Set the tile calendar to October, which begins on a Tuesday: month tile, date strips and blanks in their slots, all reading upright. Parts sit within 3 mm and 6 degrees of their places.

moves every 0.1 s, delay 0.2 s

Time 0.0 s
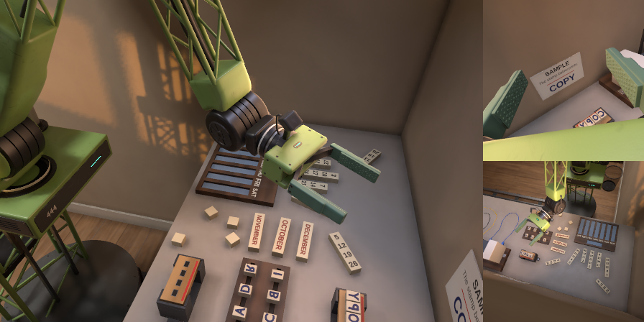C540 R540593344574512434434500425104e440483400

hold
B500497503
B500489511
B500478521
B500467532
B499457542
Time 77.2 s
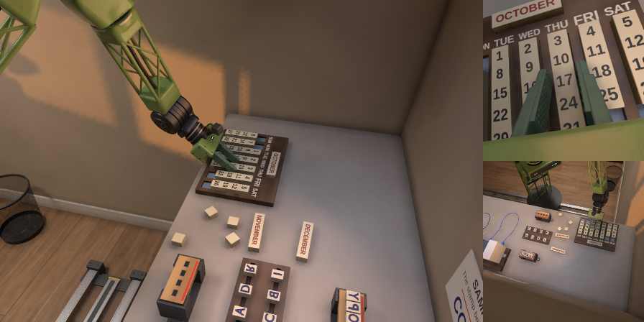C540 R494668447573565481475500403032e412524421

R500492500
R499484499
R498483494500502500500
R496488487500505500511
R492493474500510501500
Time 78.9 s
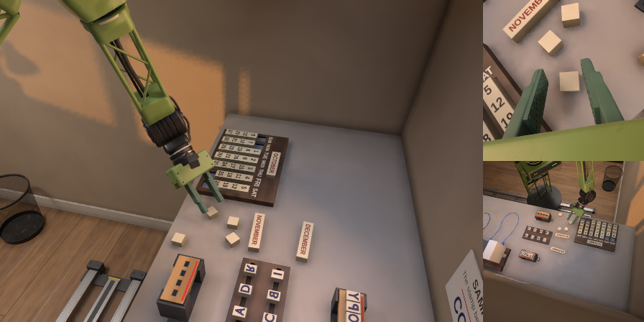C540 R478667403549571449428500431043e415515407

hold
hold
R500504500
R500508500
R501511500500499500500
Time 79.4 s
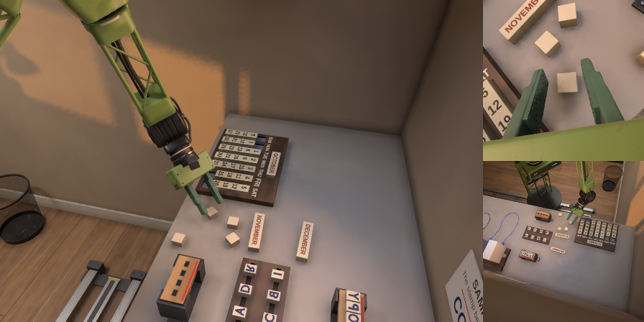C540 R478667403549571449427500431043e415515407

R500510500
R500508500
R500505500
R500502500
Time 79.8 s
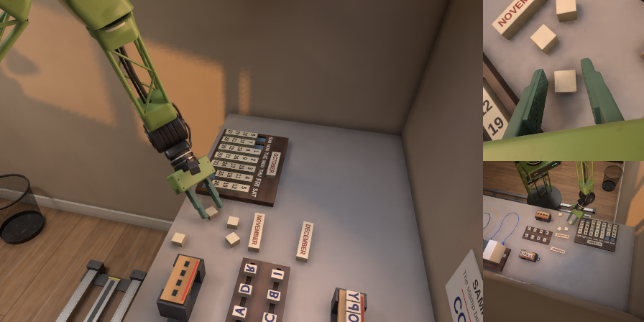C540 R478671403549571449428500431043e417518408

hold
R500500500500500500472
R500500500
hold
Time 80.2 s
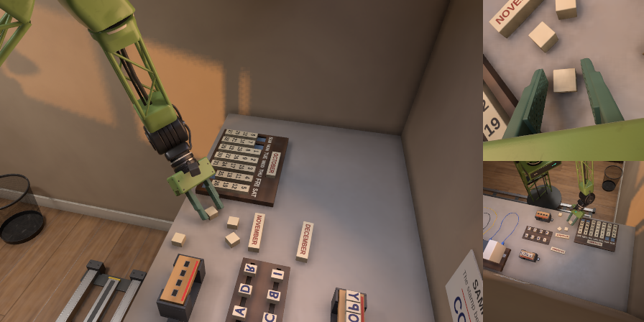C540 R478672403549571449428500431043e417519409

hold
hold
hold
hold
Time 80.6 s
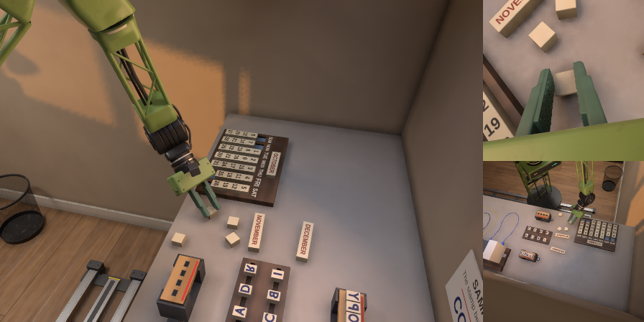C540 R478672403549571449428500431025e417519409

hold
R500490500
R500481501
R503477507500499500500
R508480515500497500500
R515483529500493500500
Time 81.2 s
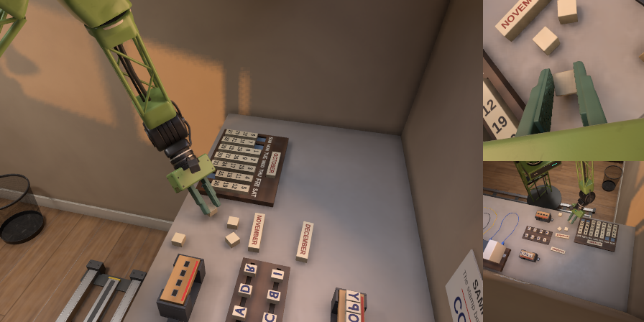C540 R478668403549571449428500431025e415515407

R521486541500490500500
R526492549500489500500
R527496550500489499500
R526499551500488499500
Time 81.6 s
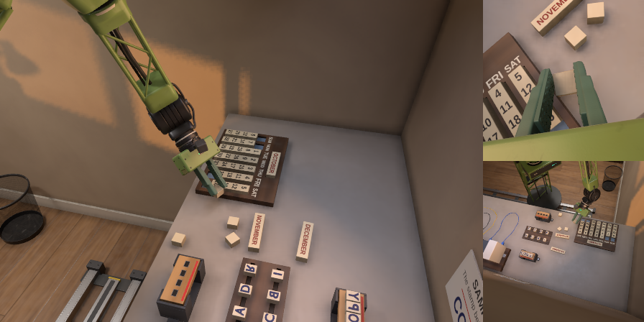C540 R486660417554571455436500423025e411514409

R526500552500488499500
R526501552501488500500
R526500552501488500500
R526501552500488500500
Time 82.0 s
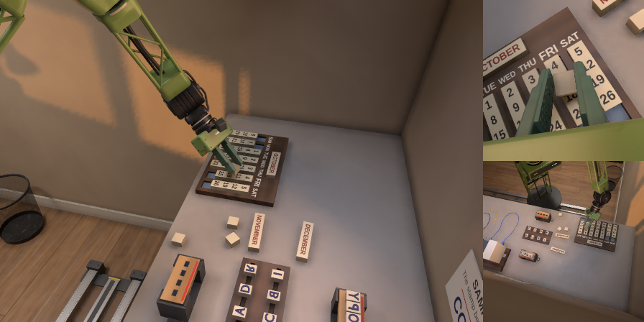C540 R496659436560571462448499415025e412519414

R526502552500488499500
R526503551501488499500
R524504547501489499500
R518505535501491500500
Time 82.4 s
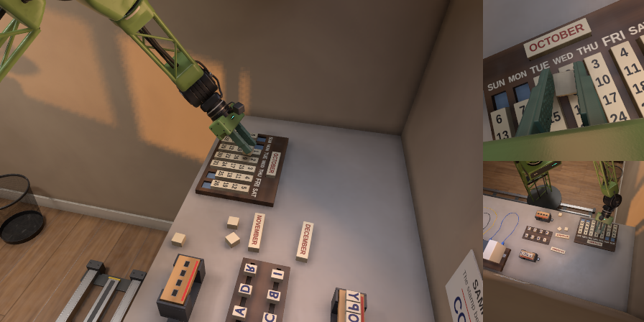C540 R507659458565571473463499407025e414527421

R511505522500494500500
R505505510
R501508504
hold
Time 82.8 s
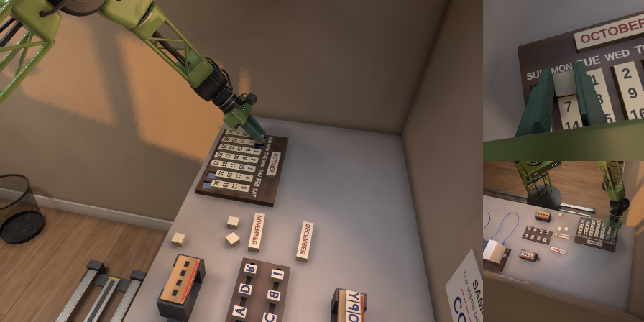C540 R516661473568571482474500403025e416534426

hold
hold
R501504500
R501507500
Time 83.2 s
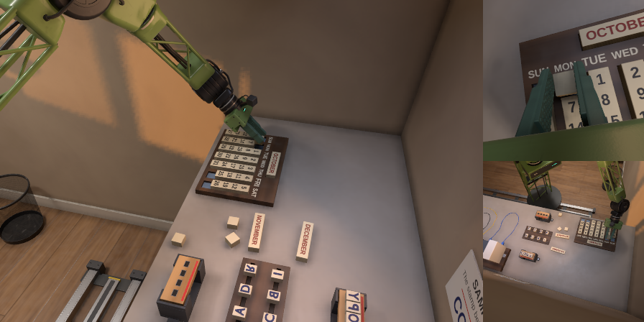C540 R516663474568571482475500403025e417535427

R500508500
R499507500
R499507500
R500506500
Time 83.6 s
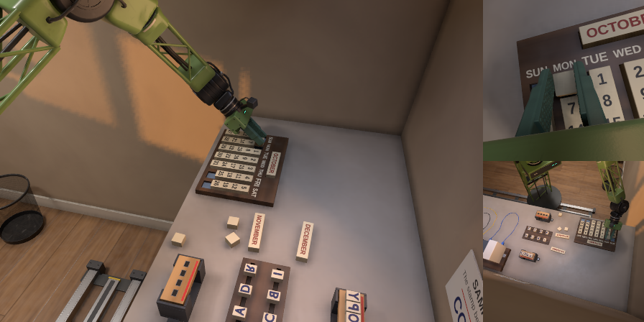C540 R516665474568571482475500403025e418537427

R500505500
R500505500
hold
R500501500
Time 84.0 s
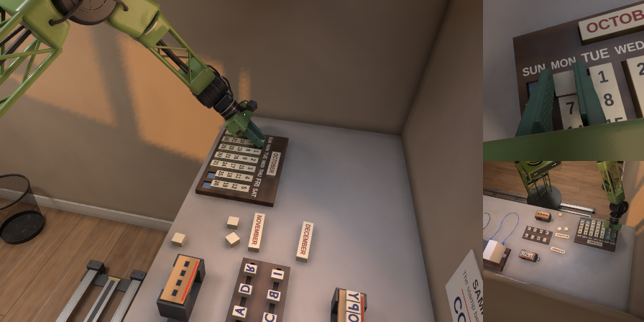C540 R516668474568571482475500403025e418538428

hold
R500501500
hold
hold
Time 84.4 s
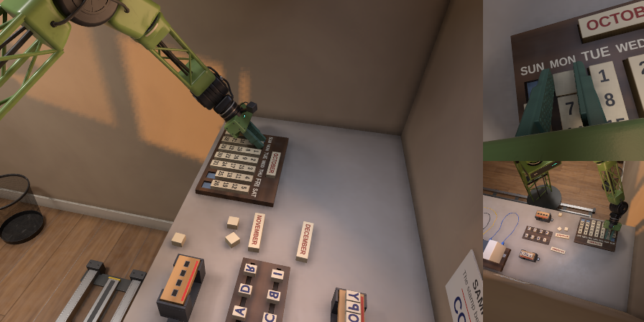C540 R516669474568571482475500403025e418539428

R500500500500500500510
R500500500500500500506
hold
hold
hold
